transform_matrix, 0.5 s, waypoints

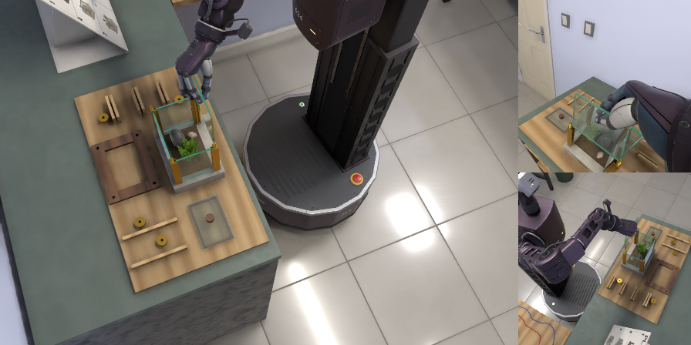R 458 104 1123, 10 45 -89, 99 3 12, 0, tips 13 34 105, 17 46 106, 4 45 105, -10 41 103, -23 41 91. Base. Camera 690 669 2066, -23 -34 -91, -85 52 2
matrix: -0.084 0.992 0.095 0.458 0.890 0.032 0.455 0.104 0.448 0.123 -0.886 1.123; gripper: 0.000; thumb: 0.013 0.034 0.105; index: 0.017 0.046 0.106; middle: 0.004 0.045 0.105; ring: -0.010 0.041 0.103; little: -0.023 0.041 0.091
base: 0.000 0.000 0.000

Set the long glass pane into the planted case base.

matrix: -0.084 0.992 0.095 0.458 0.890 0.032 0.456 0.104 0.449 0.123 -0.885 1.116; thumb: 0.013 0.044 0.101; index: 0.017 0.038 0.103; middle: 0.004 0.045 0.104; ring: -0.010 0.038 0.101; little: -0.023 0.042 0.092
